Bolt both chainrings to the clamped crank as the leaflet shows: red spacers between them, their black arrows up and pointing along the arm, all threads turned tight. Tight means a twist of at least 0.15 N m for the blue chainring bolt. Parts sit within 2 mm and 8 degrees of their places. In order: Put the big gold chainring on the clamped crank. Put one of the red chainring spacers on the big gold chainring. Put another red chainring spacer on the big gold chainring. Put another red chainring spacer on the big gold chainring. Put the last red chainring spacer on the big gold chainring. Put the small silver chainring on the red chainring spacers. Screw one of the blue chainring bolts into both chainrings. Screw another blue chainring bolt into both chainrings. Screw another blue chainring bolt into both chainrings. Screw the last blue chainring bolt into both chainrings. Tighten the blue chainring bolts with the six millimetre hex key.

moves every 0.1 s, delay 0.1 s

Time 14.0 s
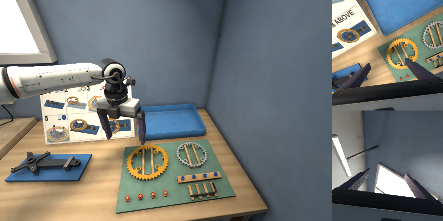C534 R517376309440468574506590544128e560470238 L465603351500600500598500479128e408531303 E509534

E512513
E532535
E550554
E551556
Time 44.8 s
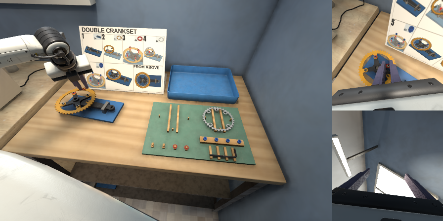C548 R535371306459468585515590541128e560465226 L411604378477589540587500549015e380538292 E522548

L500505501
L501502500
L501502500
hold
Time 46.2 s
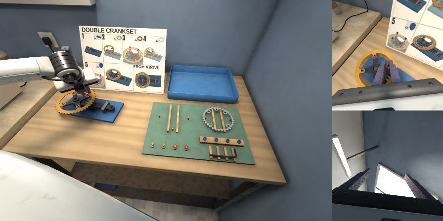C548 R535371306459468585515590541128e560465226 L411612378469580552586500550015e380540292 E522548

L500503500
L499502501
L498501502
L498501502496500498500
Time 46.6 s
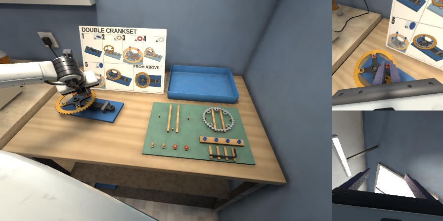C548 R535371306459468585515590541128e560465226 L411613378468578554586500550015e380540292 E522548

L499502502492500495500
L500502501490500494500
L500502500490500494500
L501501500494500496500e502495504
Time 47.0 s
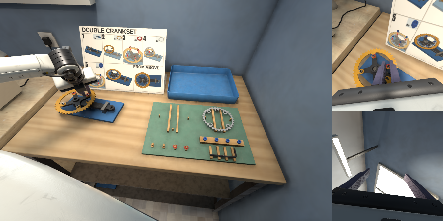C548 R535371306459468585515590541128e560465226 L410614379473585545586500550014e380539293 E522548

L501501499
hold
hold
L500500500
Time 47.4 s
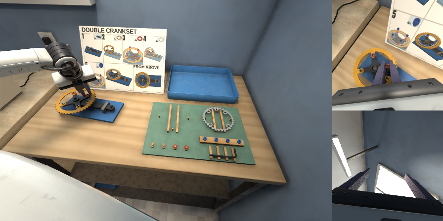C548 R535371306459468585515590541128e560465226 L410614379476588541586500550015e381538294 E522548

hold
L500500500499500500510
L500500500500500500508
hold
hold
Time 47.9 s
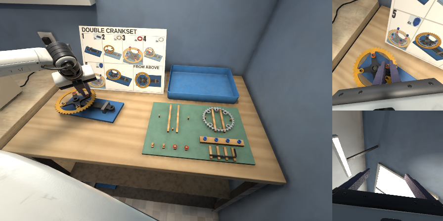C548 R535371306459468585515590541128e560465226 L410614379476588540586500550015e381538294 E522548

hold
hold
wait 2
L500489500
L503479498
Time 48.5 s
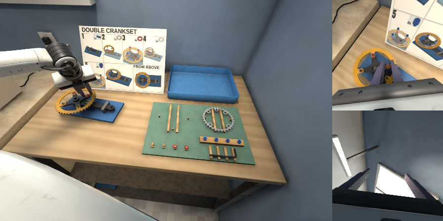C548 R535371306459468585515590541128e560465226 L410614379476588540586500550023e381538294 E522548

L514474492500501500500
L526475484500503500500
L536484478500503501500
L543495474500503501500
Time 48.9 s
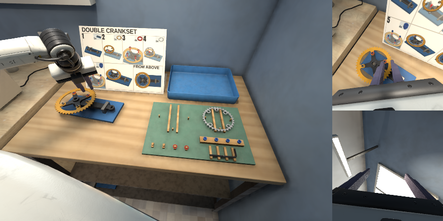C548 R535371306459468585515590541128e560465226 L419603374477588542588500548023e380537293 E522548

L545501473500504500500
L545501473500504500500
L545501473500504500500e517492521
L546501473500504500500
